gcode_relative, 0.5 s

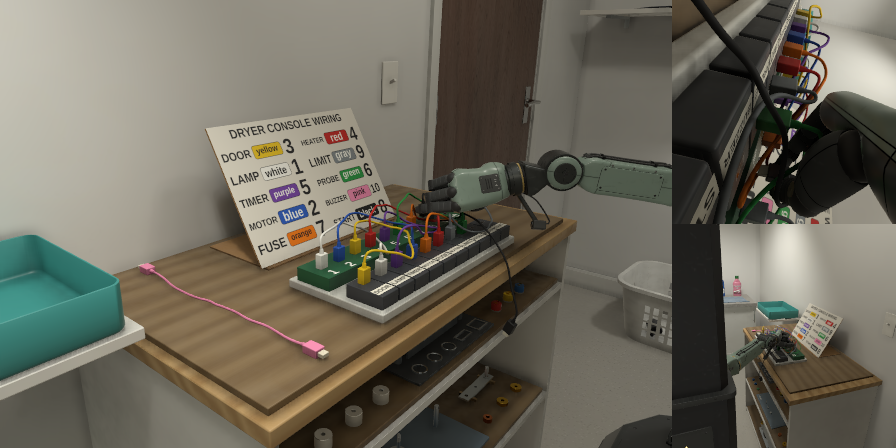R 468 -586 939, -1 -92 -39, 98 -8 16, 2, tips 17 42 148, 21 72 149, 9 54 76, -13 52 68. Base. Camera 1408 -30 1267, -72 -62 -32, -65 76 0

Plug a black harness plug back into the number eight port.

G91 G1 X1.1 Y-0.1 Z-1.9 A-3.2 B-1.3 C1.0 S0.0
